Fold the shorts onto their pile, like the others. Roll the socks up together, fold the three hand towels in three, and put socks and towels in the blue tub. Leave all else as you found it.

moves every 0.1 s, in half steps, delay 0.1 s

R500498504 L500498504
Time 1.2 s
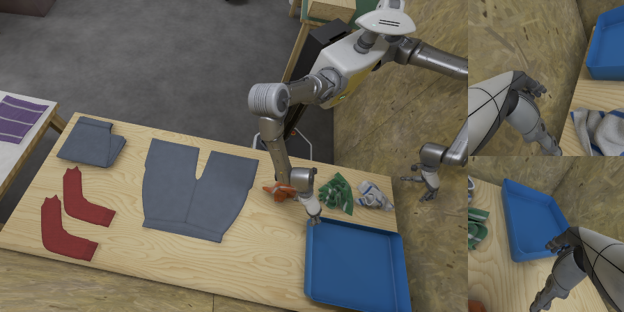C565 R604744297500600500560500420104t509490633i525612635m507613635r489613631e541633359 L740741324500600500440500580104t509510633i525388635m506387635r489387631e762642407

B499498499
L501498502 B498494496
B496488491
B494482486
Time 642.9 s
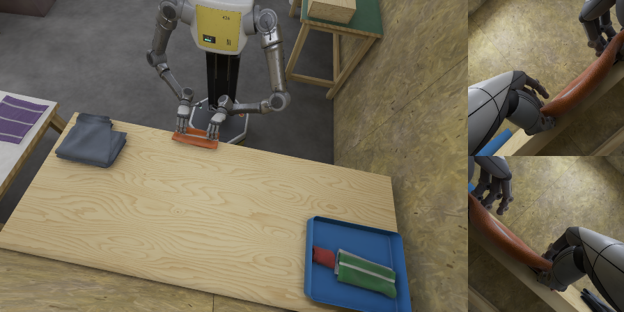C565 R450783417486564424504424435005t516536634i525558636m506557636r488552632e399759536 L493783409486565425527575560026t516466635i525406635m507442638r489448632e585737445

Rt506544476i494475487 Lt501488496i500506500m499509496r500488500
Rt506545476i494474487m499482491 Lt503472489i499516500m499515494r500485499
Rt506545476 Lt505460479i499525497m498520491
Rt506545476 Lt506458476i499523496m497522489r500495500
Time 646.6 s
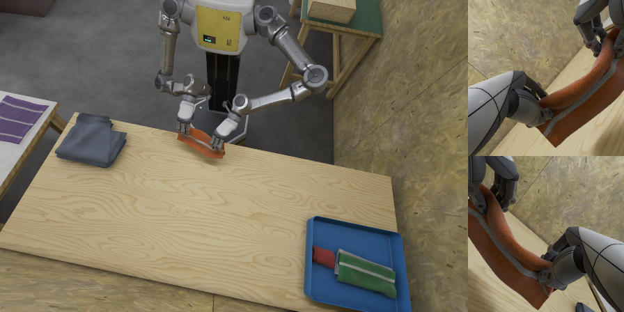C565 R463737386484592465485463409004t516536635i526556636m508557637r488553632e422751476 L503737369484592465557538573002t518451633i524428633m506437640r489440631e607675427

R537480452521512488500t507549473e529440420 L528480434521514488500t505461475
R540484453521512488500t507549474i493473486e551450434 L529482435523514487500t505461475
R542486454523510487500t507549474e551446439 L531486439523514487500t505461475
R540488459521510488500t507550474e533440443 L529488444521514488500t505461475
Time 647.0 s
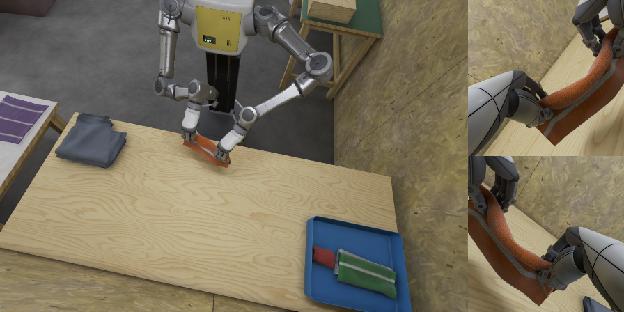C565 R473734375490598483473481406004t516536635i525555636m508557637r488553632e432736456 L510734353490598484568519571002t518451633i524428633m506438640r489440631e599651423

R531492468515510491500t507550473e515444453 L525490455515510491500t505461475
R520496482510506493500t507550473e507460468 L517488470509506491500t505461475
R508496494t507550473 L508492489t505461475
Rt507550473 L503494501t505461475
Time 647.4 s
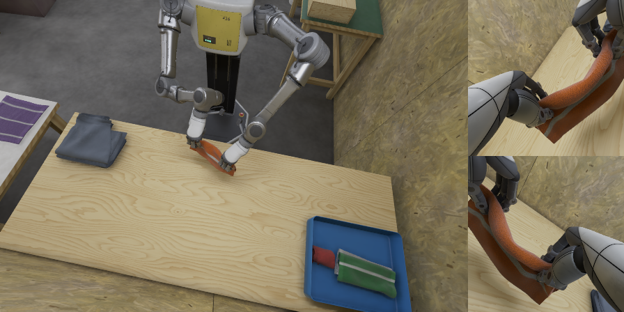C565 R480733369495600494467493406004t516536635i525555636m508557637r488553632e434728449 L515733345494600494574508567002t518451633i524428633m506438640r489440631e584635422

Rt507550473 Lt505461475
Rt507550473 Lt505461475
Rt507550473 Lt505461475
Rt507550473 Lt505461475
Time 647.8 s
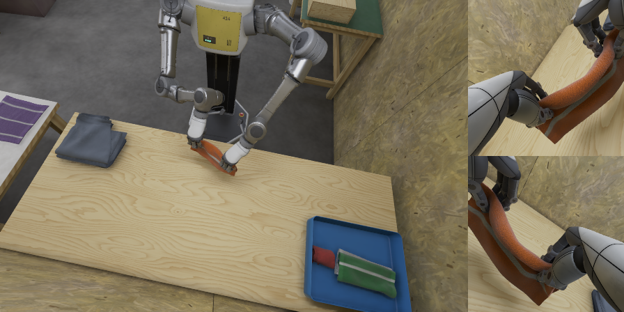C565 R480733369496600494467493406004t516536635i525555636m508557637r488553632e434727449 L516732345496600494574507567002t518451633i524428633m506438640r489440631e581633422

R495498503t507550473 L494500507t505461475
R495498504t507550473 L493500508t505461475
R495498504t507550473 Lt505461475
R497498504502502499500t507550473 L498500505t505461475
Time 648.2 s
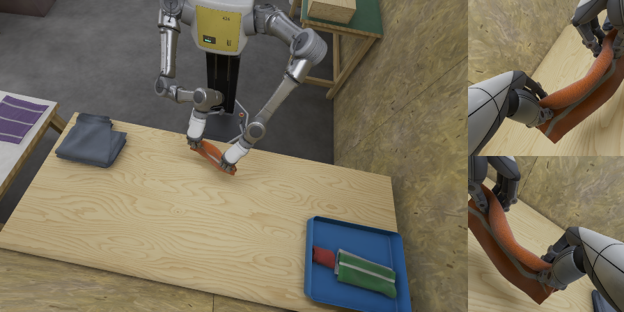C565 R480733369496600494467493406004t516536635i525555636m508557637r488553632e434727449 L515733345496600494574507567002t518451633i524428633m506438640r489440631e582633421

Rt507550473 Lt505461475
Rt507550473 Lt505461475
Rt507550473 Lt505461475
Rt507550473 Lt505461475
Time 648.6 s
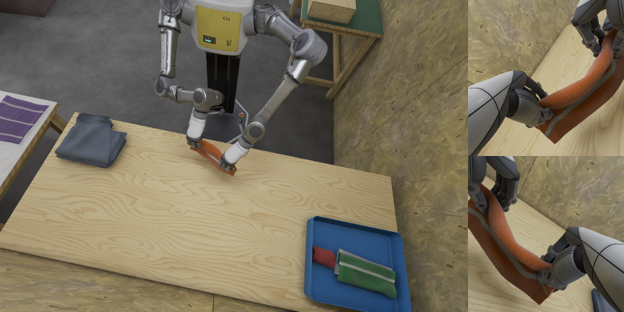C565 R479733369496600495466494406004t516536635i525555636m508557637r488553632e434727449 L515733345496600494574507567002t518451633i524428633m506438640r489440631e582634421

Rt507550473 Lt505461475
Rt507550473 Lt505461475
Rt507550473 Lt505461475
Rt507550473 Lt505461475 B501501500
Rt507550473 Lt505461475 B504504501
Rt507550473 Lt505461475 B509508503
Rt507550473 Lt505461475 B514512505
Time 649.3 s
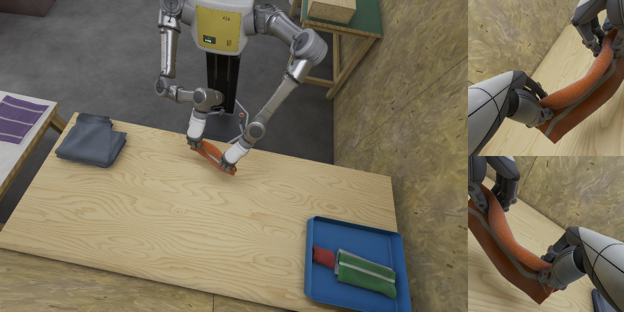C565 R480732369496600495467494406004t516536635i525555636m508557637r488553632e435727448 L516732345496600494574507567002t518451633i524428633m506438640r489440631e582634421

Rt507550473 L502502499t505461475 B519516507
Rt507550473 Lt505461475 B524520508
Rt507550473 Lt505461475 B528524509
Rt507550473 Lt505461475 B532527511
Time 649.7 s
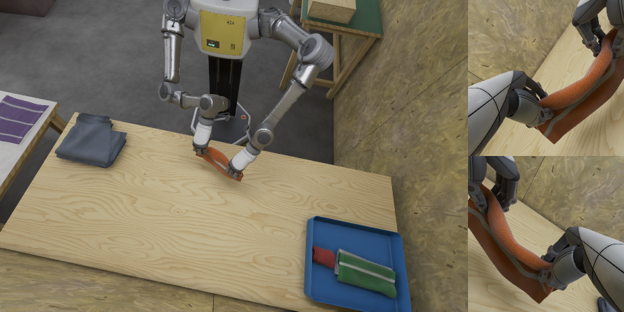C565 R488733359496600495468494405004t516535635i525555636m508557637r488553632e442727438 L525733336496600494572507569002t518451633i524428633m506438640r489440631e589634414

Rt507550473 Lt505461475 B535530512
Rt507550473 Lt505461475 B539534514
Rt507550473 Lt505461475 B542537515
Rt507550473 Lt505461475 B545539515
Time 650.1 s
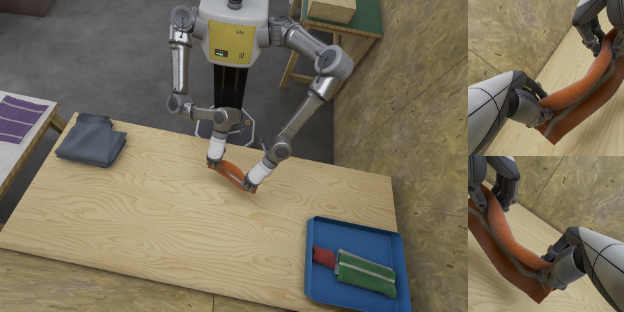C565 R505733343496600495472494404004t516535635i525555636m508557637r488552632e456727420 L542732321496600494570507571002t518451633i524428633m506438640r489440631e605634400

Rt507550473 Lt505461475 B547541516
Rt507550473 Lt505461475 B549543517
Rt507550473 Lt505461475 B551544518
Rt507550473 Lt505461475 B552545518
